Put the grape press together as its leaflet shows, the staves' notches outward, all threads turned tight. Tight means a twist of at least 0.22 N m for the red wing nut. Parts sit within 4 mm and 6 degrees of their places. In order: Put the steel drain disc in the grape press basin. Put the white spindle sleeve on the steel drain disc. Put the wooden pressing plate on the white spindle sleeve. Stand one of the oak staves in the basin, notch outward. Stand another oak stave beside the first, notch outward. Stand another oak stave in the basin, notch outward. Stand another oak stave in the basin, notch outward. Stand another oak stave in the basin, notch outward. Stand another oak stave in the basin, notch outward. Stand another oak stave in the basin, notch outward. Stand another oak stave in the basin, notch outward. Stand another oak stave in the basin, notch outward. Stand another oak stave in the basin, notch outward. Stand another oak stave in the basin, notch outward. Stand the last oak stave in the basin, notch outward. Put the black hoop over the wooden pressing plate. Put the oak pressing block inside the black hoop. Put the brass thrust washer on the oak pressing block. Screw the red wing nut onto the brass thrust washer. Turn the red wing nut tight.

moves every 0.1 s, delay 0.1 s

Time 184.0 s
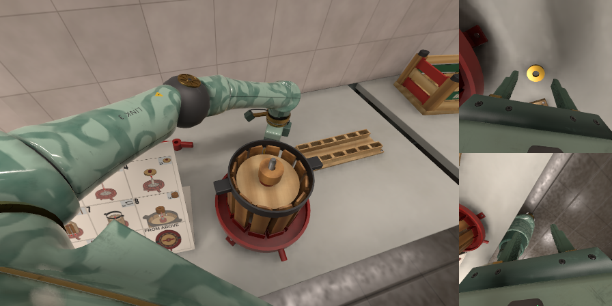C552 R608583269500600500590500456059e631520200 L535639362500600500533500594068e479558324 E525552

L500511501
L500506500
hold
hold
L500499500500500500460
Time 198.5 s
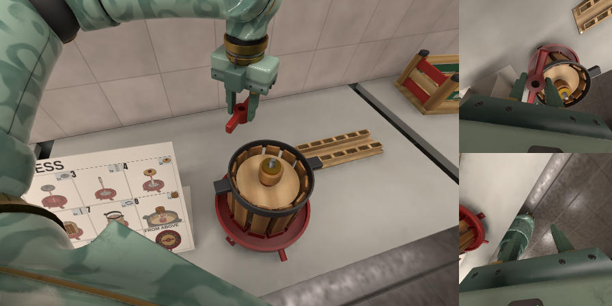C552 R608583269500600500590500456059e631520200 L508574331500600501584500445036e434523333 E525552

L531500451499533500500
L526500460499527500500
L519501471500520500500
L510505484500511499500
L504508493500505499500
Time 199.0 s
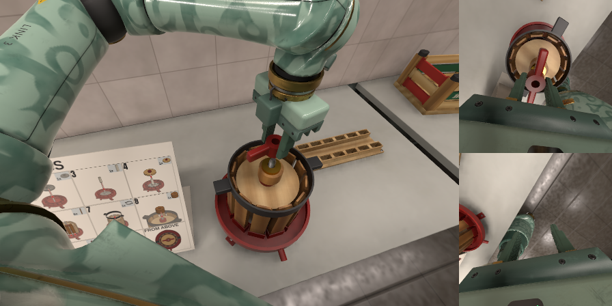C552 R608583269500600500590500456059e630520200 L521575310500600500547500411036e452523334 E525552

L500505498
L500502499
hold
hold
hold
hold
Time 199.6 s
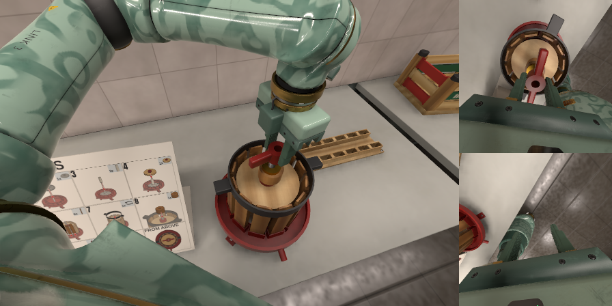C552 R608583269500600500590500456059e631520200 L522577309500600500545500411036e454525334 E525552

hold
L499500500
L498501500499500501500
L497503500e499507501
L498504500e499507501
L499504500
L500503499
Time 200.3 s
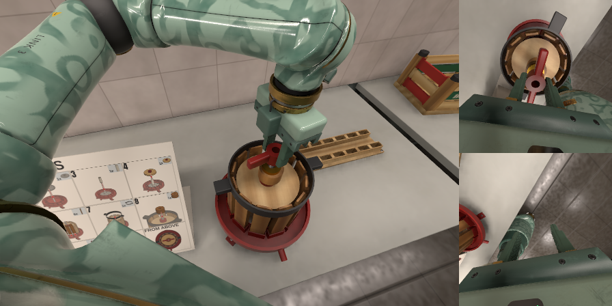C552 R608583269500600500590500456059e631520200 L521579309499600499545499411036e454527334 E525552

L500503499
L499503500
L500503500
hold
L500499500
hold
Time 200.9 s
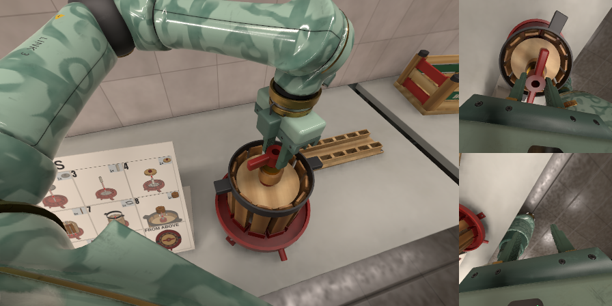C552 R608583269500600500590500456059e631520200 L522580310499600499545500411036e454528334 E525552

hold
hold
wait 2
L500500500500509500500
L500500500500520499500
L500500500500530499500
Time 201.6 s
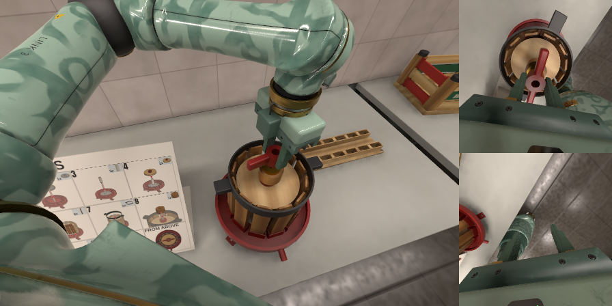C552 R608583269500600500590500456059e631520200 L522580309499600499540500409036e454528334 E525552

L500500499500536499500
L500500499500542499500e503520500
L500500499500545500500
L500500499499546500500
L500500499499546500500
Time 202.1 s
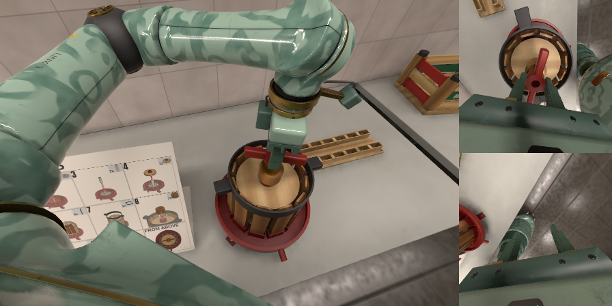C552 R608583269500600500590500456059e631520200 L521581309499600500473500404036e455536334 E525552

L500500499499543500500e502521499
L500500499499538500500
L500500499499530500500
L500500499499521500500
L500500499499511500500
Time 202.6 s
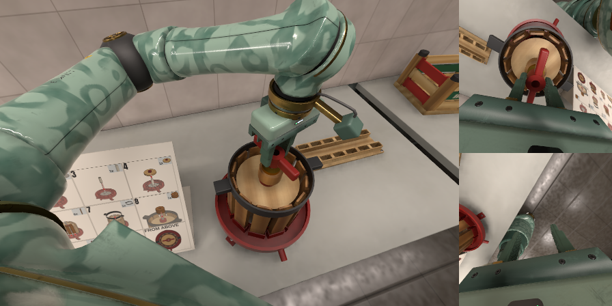C552 R608583269500600500590500456059e631520200 L522581310500600501415500447036e456544334 E525552

hold
hold
L500501499499500500540
L500501499499500500540
L500500499499500500540
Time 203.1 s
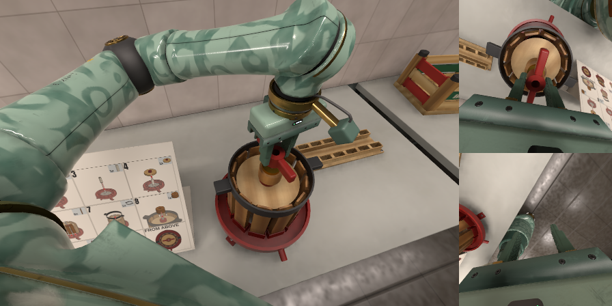C552 R608583269500600500590500456059e631520200 L522581310500600501410500456050e457545334 E525552

L500500499500500500534
L500500500
hold
hold
L501499500
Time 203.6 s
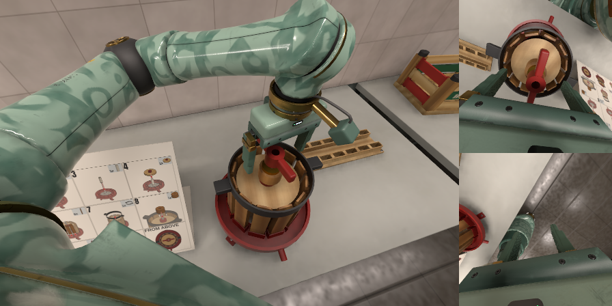C552 R608583269500600500590500456059e631520200 L522581310500600500410500456110e457546334 E525552

L503499503
L503498512499500499500
L503498523e494497501
L509499532
L519499536500501500500
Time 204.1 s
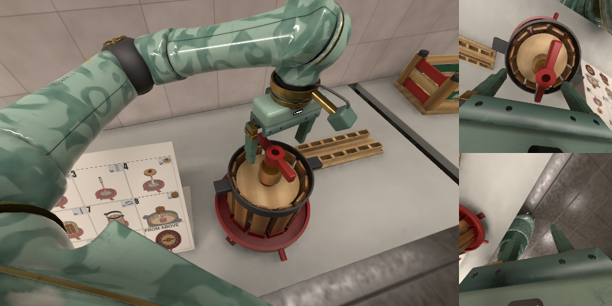C552 R608583269500600500590500456059e631520200 L524581317501600499410500456110e456546334 E525552

L537500527
L551500511
L549500482e548501485
L534500456e535500487
L500500447e508497497
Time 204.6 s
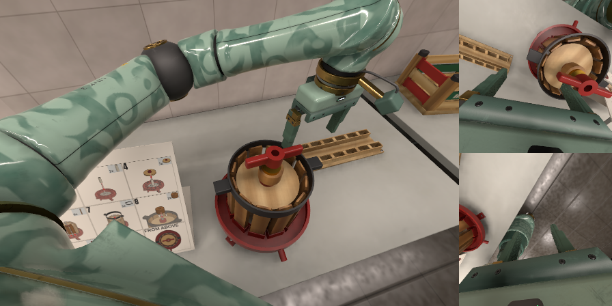C552 R608583269500600500590500456059e630520200 L544581320500600499410499457110e473545329 E525552

L470500454e483497507
L450501482
L446501511
L465501539
L492501553e481508503
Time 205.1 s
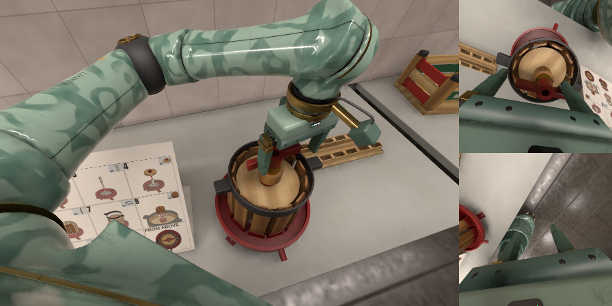C552 R608583269500600500590500456059e631520200 L527581311501600500410501457110e462544333 E525552

L525500545e518508495
L547500524
L552500492
L541500463
L510500449e517497494
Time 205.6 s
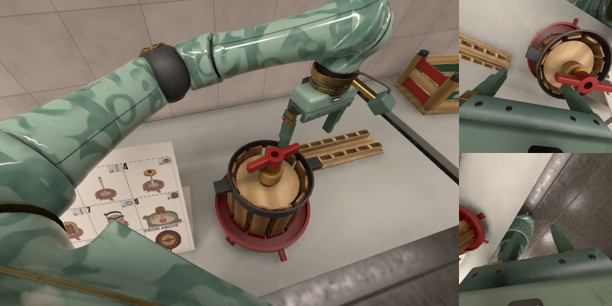C552 R608583269500600500590500456059e630520200 L543582322500600498410499457110e471546330 E525552

L479500450e491498504
L454501473e466499513
L445501502e451501515
L459501532e455505511
L483500550e474507504
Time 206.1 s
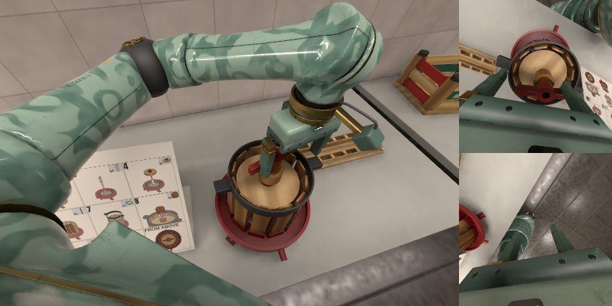C552 R608583269500600500590500456059e631520200 L528582309501600500410501457110e464545332 E525552

L516501549
L542500534
L552501500
L547500471e546499484
L520500451e524498491
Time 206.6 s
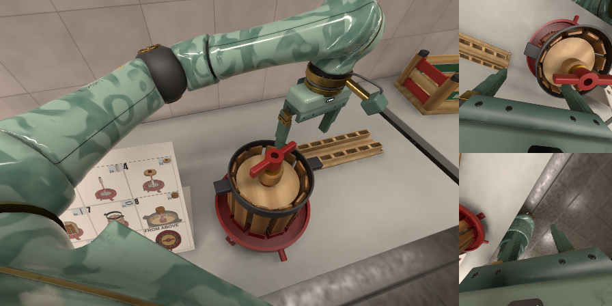C552 R608583269500600500590500456059e630520199 L542583323500600498410499457110e470547330 E525552

L489500446e499496501
L460500465e473497511
L446501492e455500515
L453501524e451503513
L473501547e465506507
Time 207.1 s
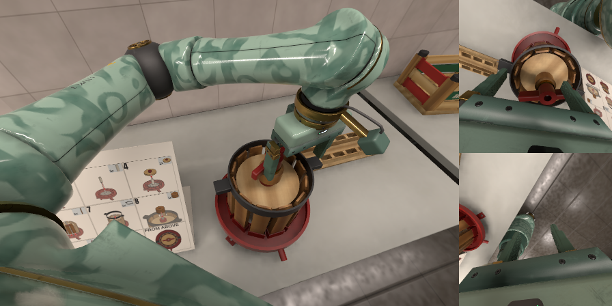C552 R608583269500600500590500456059e631520200 L529583308501600500410501457110e466546332 E525552

L506500551e498507499
L535500541
L551501510
L551501479
L529500455e531498489
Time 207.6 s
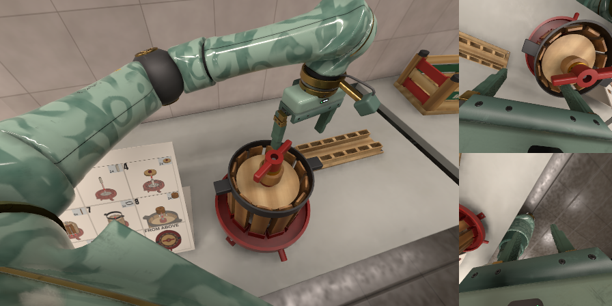C552 R608583269500600500590500456059e631520199 L540584324500600498410499457110e468549330 E525552

L500499446e508498497
L477500457e489497505
L467500477e476497510
L470501492e476499509
L479500500e482500506
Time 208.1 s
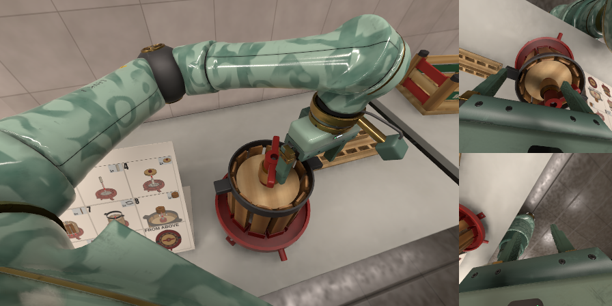C552 R608583269500600500590500456059e631520200 L535584305501600500410501457110e471547330 E525552

L489500501
hold
L499499500
hold
hold
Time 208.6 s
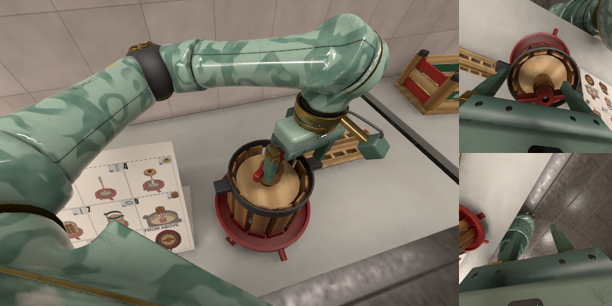C552 R608583269500600500590500456059e631520200 L531584306501600499410500457110e466547332 E525552

hold
L499500500
L497500501
L495500502
L494500503
L494500503
L495500503
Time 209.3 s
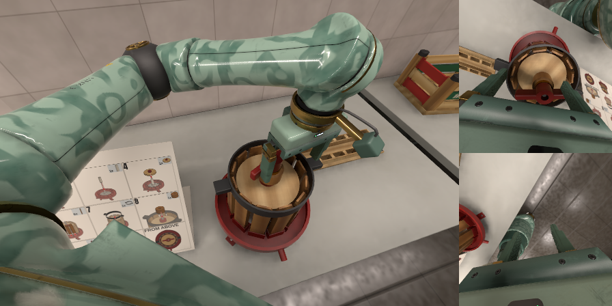C552 R608583269500600500590500456059e631520200 L530584306501600499410500457110e464547332 E525552

L495499503
L495499503
L496500503
L496500503
L496500504
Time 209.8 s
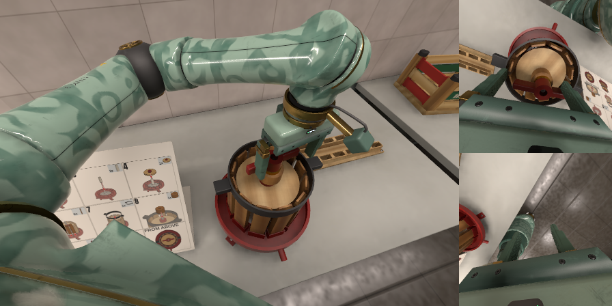C552 R608583269500600500590500456059e631520200 L528584308501600499410500457110e461547333 E525552

L496500504
L495500505
L495500506
L495500506
L495500506
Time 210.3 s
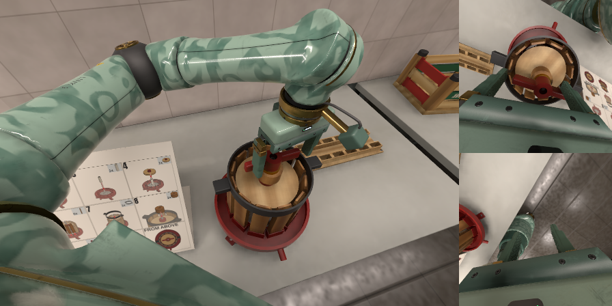C552 R608583269500600500590501456059e630520200 L526584309501600498410500456109e459547333 E525552

hold
hold
L499498500
L502493496
L502481495
